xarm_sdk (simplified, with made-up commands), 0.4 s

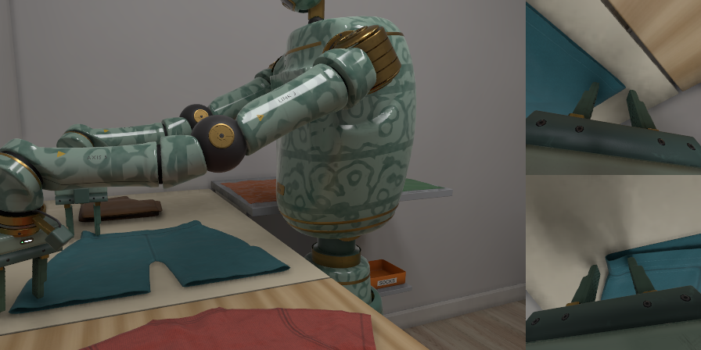R 617 -77 824, 0 0 -100, -99 -14 0, 46. L 659 264 825, 13 -16 -98, 78 63 0, 46. Base. Camera 434 949 1125, -24 -96 -17, -97 24 0
right.set_servo_cartesian([616.9, -77.0, 824.0, -179.8, -0.2, -82.0])
right.set_gripper_position(355)
left.set_servo_cartesian([658.6, 264.0, 825.4, 179.8, 12.1, 128.7])
left.set_gripper_position(355)
base.move(0.0, 0.0, 0.0)

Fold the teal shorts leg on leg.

right.set_servo_cartesian([616.6, -76.8, 814.1, -179.7, -0.2, -82.0])
left.set_servo_cartesian([659.2, 264.1, 815.6, 179.7, 12.1, 128.6])
